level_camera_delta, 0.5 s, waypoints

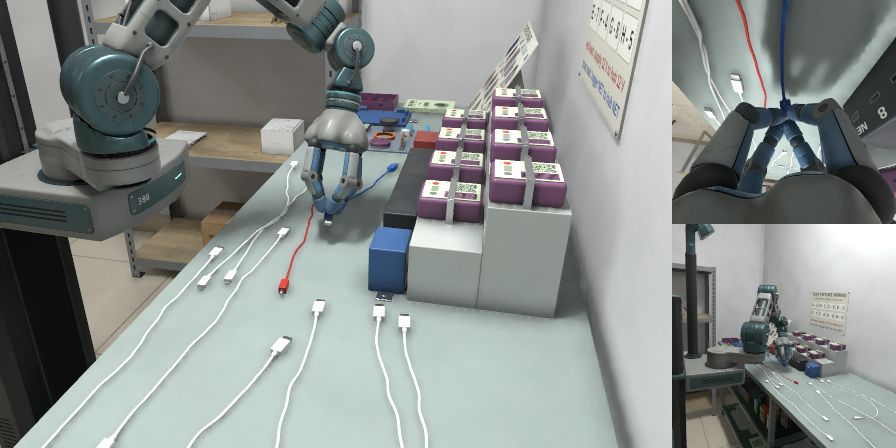R -18 407 923, -16 90 -40, 62 -22 -75, 2, tips 0 -11 157, 19 0 158, 0 9 157, -10 0 157. Base. Camera 1276, 0 44 90, 100 1 0

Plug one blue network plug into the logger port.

R476486447499459495498t500507496i485500493m500488493r512500493 B500500500
